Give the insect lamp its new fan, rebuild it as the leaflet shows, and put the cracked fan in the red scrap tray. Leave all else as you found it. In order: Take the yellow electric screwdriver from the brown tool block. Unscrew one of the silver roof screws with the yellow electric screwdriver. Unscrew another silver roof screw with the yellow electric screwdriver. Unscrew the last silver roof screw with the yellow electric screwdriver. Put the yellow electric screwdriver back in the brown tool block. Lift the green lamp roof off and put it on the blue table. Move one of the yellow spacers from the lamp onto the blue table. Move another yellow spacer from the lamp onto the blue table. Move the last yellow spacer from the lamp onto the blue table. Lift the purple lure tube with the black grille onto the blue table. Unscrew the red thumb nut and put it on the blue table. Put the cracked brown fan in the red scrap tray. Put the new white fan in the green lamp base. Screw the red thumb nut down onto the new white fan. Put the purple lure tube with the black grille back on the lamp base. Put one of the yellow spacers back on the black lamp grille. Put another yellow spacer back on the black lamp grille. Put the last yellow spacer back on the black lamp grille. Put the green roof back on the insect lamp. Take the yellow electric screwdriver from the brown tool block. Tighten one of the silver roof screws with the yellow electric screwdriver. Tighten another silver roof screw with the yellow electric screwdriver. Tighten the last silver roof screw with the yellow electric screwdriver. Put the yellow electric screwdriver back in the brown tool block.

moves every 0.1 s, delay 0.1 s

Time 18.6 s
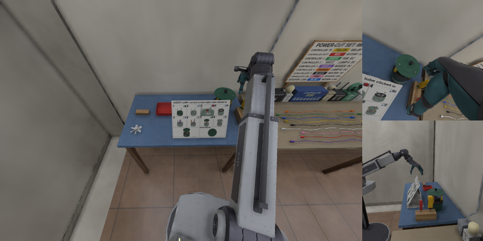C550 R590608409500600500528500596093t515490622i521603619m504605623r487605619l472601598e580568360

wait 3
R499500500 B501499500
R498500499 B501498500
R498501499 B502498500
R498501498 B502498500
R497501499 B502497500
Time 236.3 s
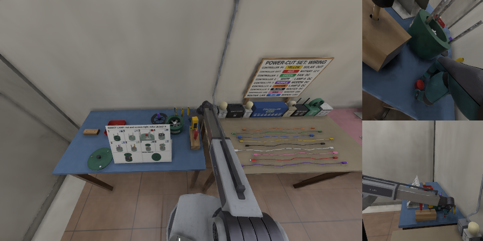C549 R527720436503599510400503501009t515527622i515565623m507536586r492532579l482532571e551662410

Rt500502499i500501500r500500499
Rt501505499i501497500m500499497r500499496l501499497
Rm500498496l501499496
R501497500t500504499i500496499m500498496r500499496
R501485500500501499500t500506499i501494499m500498496r500499496l501499496
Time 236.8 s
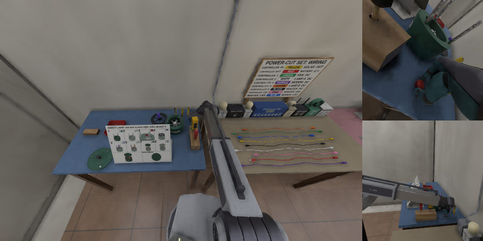C549 R527720436503599510400503501007t515529622i515565623m507535584r492531576l482532568e552662410

R500468500500504500500m500498496r500499496l501499496
R500455500500508500500t500505499m500499496r500499496l501500497
R500447500500510500500t500504499i500496499r500499496
R500445500500510500500
R500445500500510500500l500500501
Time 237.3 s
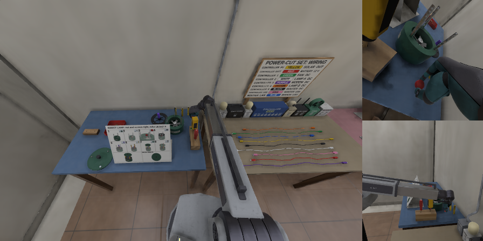C549 R527702436505599510401504511005t515529622i516565623m507533578r492529571l483531563e551646407

R498446499500511500500t501505499
R491448497500512500500i501495500m500500499l501500501
R482453493500513500500i501494499r500500498l501500500
R471463488500515500500m500500498
R460476484500517500500t500506499l501500499
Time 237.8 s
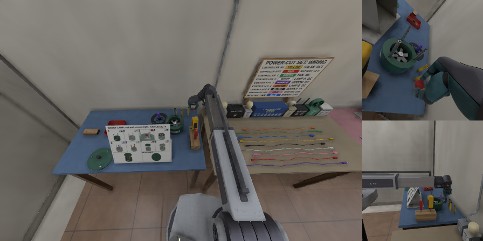C549 R523673434507599508405504532005t515529622i516565623m507533577r492529570l483531562e546622400

R453488482500517500500
R450495480501516500500
R452500481501516500500
R455504482500515501500
R464508485500512501500
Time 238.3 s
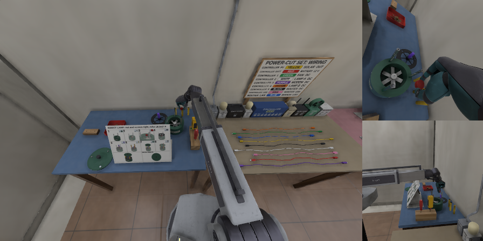C549 R498666424510599506419504559005t515529622i516564622m507533576r492529569l483530561e522616383

R475511490
R486510494
Rt501505498i500496499r499500498
Ri500497500m500500501r499500499l500501501
Rr499500500l500501502
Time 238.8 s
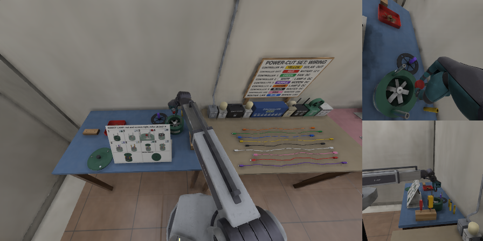C549 R486670420510599505426504567005t515529622i516565622m507533576r492529569l483530561e511619377

Rt501504499
Ri501495499m500500501l501500502
hold
hold
R502501501
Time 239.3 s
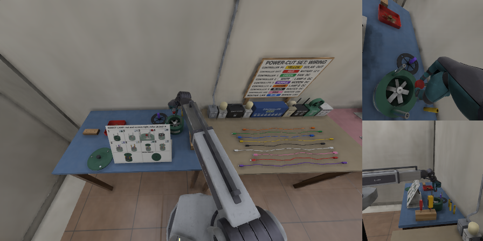C549 R486670420509599505426504567005t516529622i516565623m507533577r492529570l482531562e511619377

hold
R501500500
hold
R500502500
R500511500500501500500t500505499
R500521500501502500500
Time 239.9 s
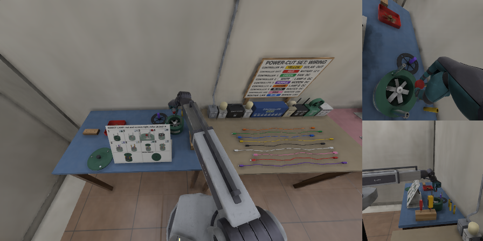C549 R486671420509599505426504567005t516529622i516565622m507533578r492529570l482531562e511620377

R500532500
R500540500i500495499m500500499l501500500
R500542500
R501539500t501506498i501494499r500500498
R501532500t501508498i501493499m500500498r500500497l501500499
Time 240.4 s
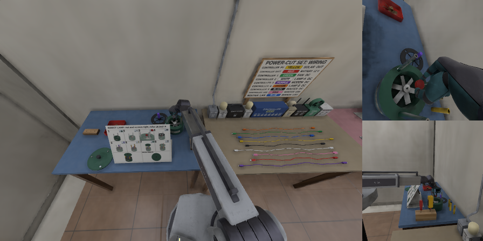C549 R486688420510599506427503569005t515529622i515565622m507533577r492529570l483531562e510634377

R501524500t501509497i501491498m500499496r500500496l501500498
R501517500t501507498i501492499m500499496r500500496l501500497
R501512500t500505499i500495499m500500498l501500499
R500507500m500500501r500500499l501501501
R500504500500502500500m500500502l501501503
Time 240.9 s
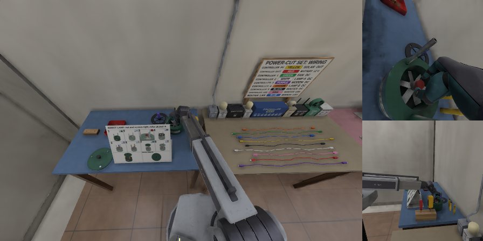C549 R486700420510599506427503569005t516529622i515565623m507533573r492529566l483530559e510645377

R501502500500508500500t500506498i500495499m500500503r500500501
R501501500500514500500
R501501500500518501500
R501501501500519500500i501494499
R501501501500519500500t501508498i501493499m500500499
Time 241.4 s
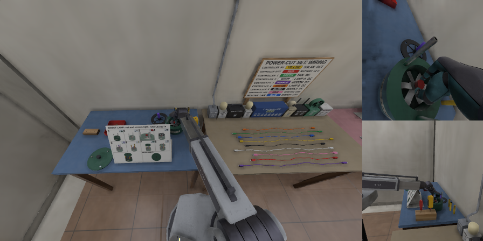C549 R486701420510599503444503583004t515530622i515565623m507533576r492529568l483531561e506646373

R500500501500519500500t501509498i501491498m500500498r499500498l501500500
R500500500500518500500t501508498i501493498
R501501500500518499500t501510498i501492499r500500497l501500499
R501501501500519499500t502508498i501493499m500500498
R501500501500519500500t501507498i500494499m500500499r500500498l501500501
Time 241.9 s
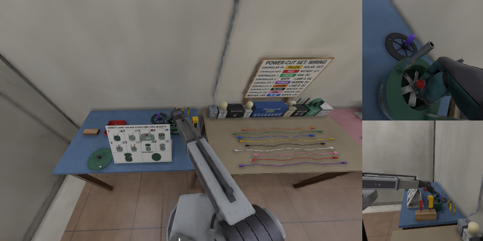C549 R486701420511599500472503596004t515530622i516564622m507533575r492529568l483531560e500645371

R501500501501517500500t501508498i501493499m500500501
R501501500500514500500t501508498i501495499m500500501
R501499500500508500500m500500502r499500500
R501498500l501500502
R501497500
